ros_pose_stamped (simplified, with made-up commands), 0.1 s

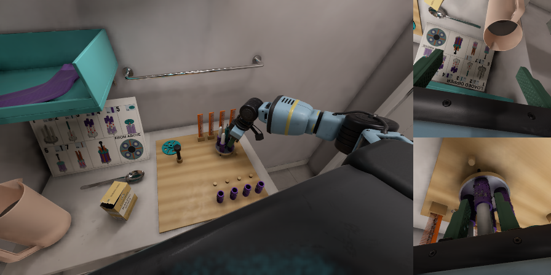R 526 -331 95, 21 15 -96, -60 80 0, 37. L 355 348 431, 42 0 -91, 0 100 0, 110. Base. Camera 90 -30 642, 65 -26 -71, -37 -93 0
right_pose: {position: {x: 0.5260, y: -0.3309, z: 0.0948}, orientation: {x: -0.312, y: 0.941, z: 0.040, w: 0.126}}
right_gripper: {position: 0.0365}
left_pose: {position: {x: 0.3553, y: 0.3481, z: 0.4312}, orientation: {x: 0.000, y: 0.976, z: 0.000, w: 0.217}}
left_gripper: {position: 0.1100}
base: {forward: 0.0000, left: 0.0000, turn_left: 0.000}

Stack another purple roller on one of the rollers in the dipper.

right_pose: {position: {x: 0.5260, y: -0.3310, z: 0.0951}, orientation: {x: -0.311, y: 0.941, z: 0.039, w: 0.126}}
left_pose: {position: {x: 0.3553, y: 0.3480, z: 0.4310}, orientation: {x: 0.000, y: 0.976, z: 0.000, w: 0.216}}
base: {forward: 0.0000, left: 0.0002, turn_left: 0.000}
